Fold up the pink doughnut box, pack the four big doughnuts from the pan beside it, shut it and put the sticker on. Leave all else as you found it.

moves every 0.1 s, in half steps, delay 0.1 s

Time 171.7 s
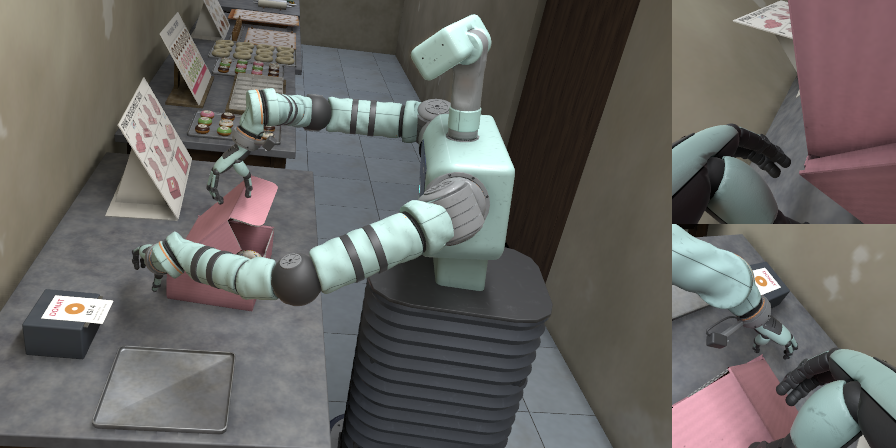C528 R463658565526597498405525482046t513510604i518569605m503569605e502630637 L420707552480595524562531428057t513495605i518426606m503426605e503655487

hold
hold
R506512501 L520496499498500501500
R511524501 L536494499
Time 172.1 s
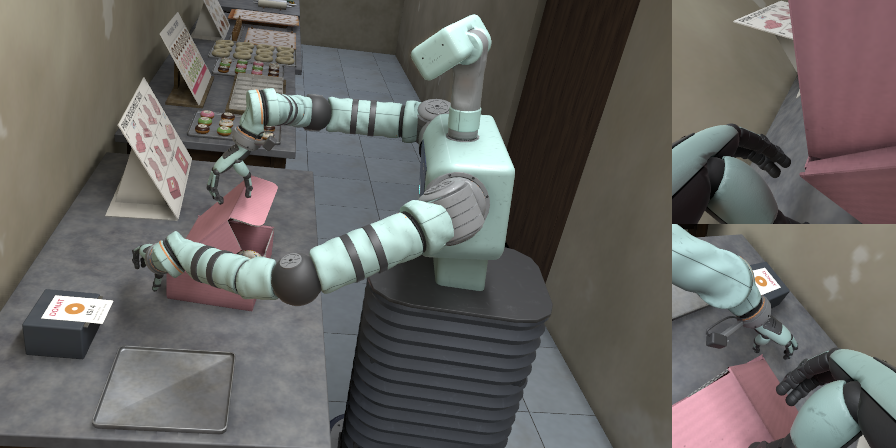C528 R463659565526597498405525482046t513510604i518569605m503569605e502630637 L421707552480595524562531428057t513495605i518426606m503426605e503655487

R513518500499500508500 L542494497
R511510501501500517500 L544496497
R511506501501500520500 L543496499
R508506501501500520500 L540496498e509488477
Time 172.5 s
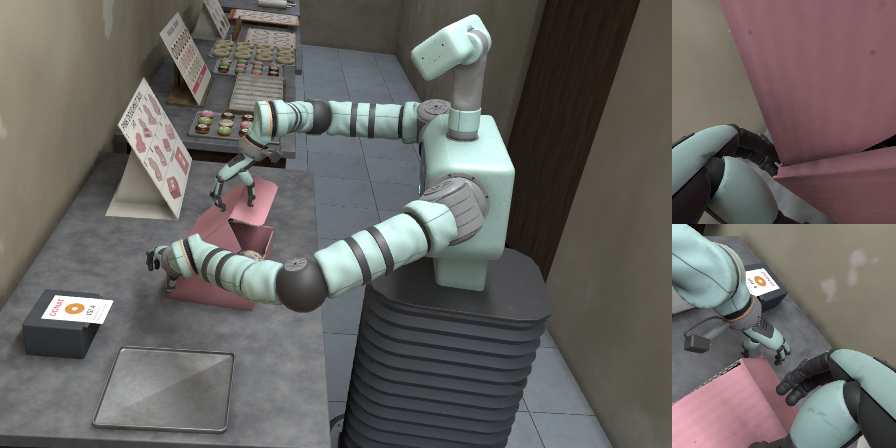C528 R465663565518598499403517482046t513510604i518569605m503569605e503633639 L429706551479595523562531428057t513495605i518426606m503426605e505653479

R508506501502500519500e504520505 L527498501
R510506500502500519500
R511510501501500520500
R511512501501500520500
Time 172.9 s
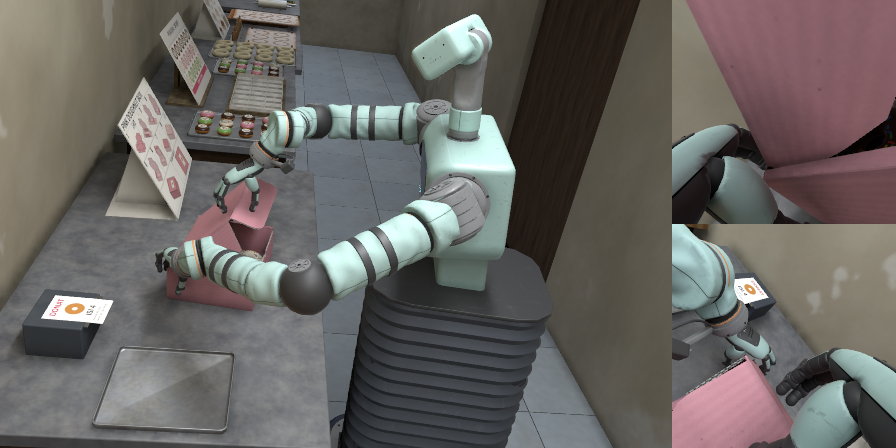C528 R466665565503600500402503482047t513510604i518569605m503569605e503636641 L433706551480595523562531428057t513495605i518426606m503426605e506651475

R511512501502500522500
R511514501502500524500
R514516501502500524500
R514518501503500526500
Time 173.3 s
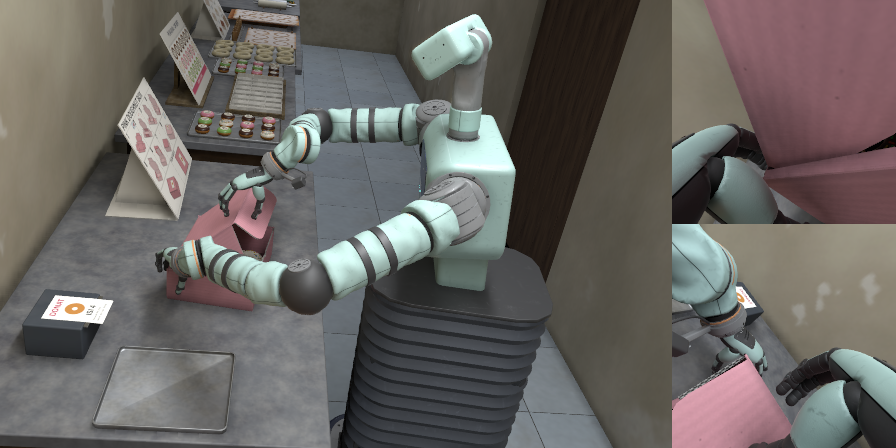C528 R468668565486599501403486482047t513509604i518569605m503569605e504640642 L433706551480595523562531427057t513495605i518426606m503426605e506651475

R514520501502500527500t499502501
R514520501503500529500
R514524501502500532500
R513526500502500534500
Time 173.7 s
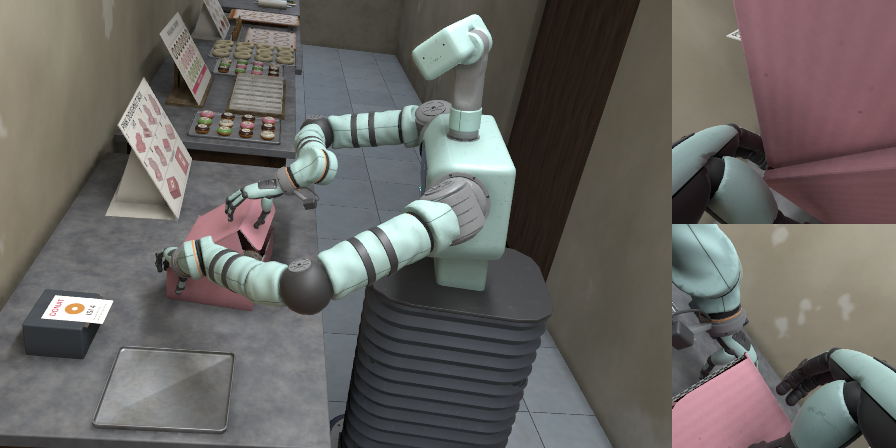C528 R470673565465594503408466482047t513509605i518569605m503569605e506645643 L433706551480595523562531427057t513495605i518426606m503426605e506651475

R511528501502500534500t499502500
R513528503503500536500
R513532503503500539500
R511534501503500542500e510526490
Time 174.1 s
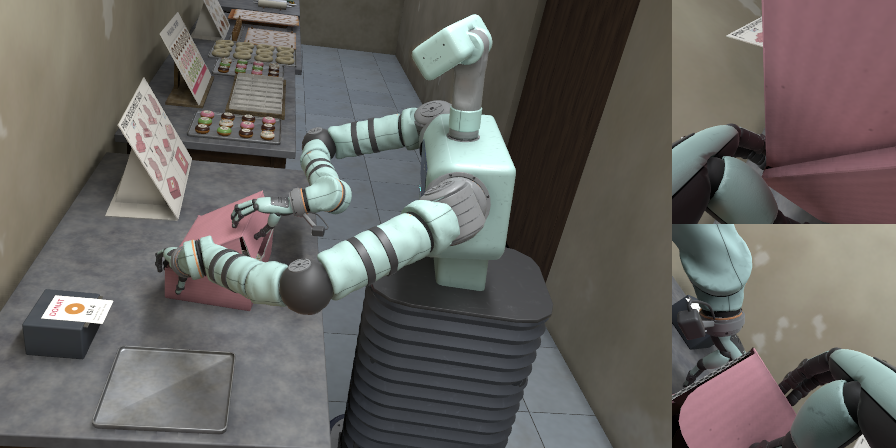C528 R472678565441581505420443481046t512510605i518569605m503569605e508653642 L433706551480595523562531428057t513495605i518426606m503426605e506651475

R508536501504500543500e509524485 Li500500499
R508536501503500542500t501501499e510528484
R510536502502500534500i500499500
R511534501503500523500
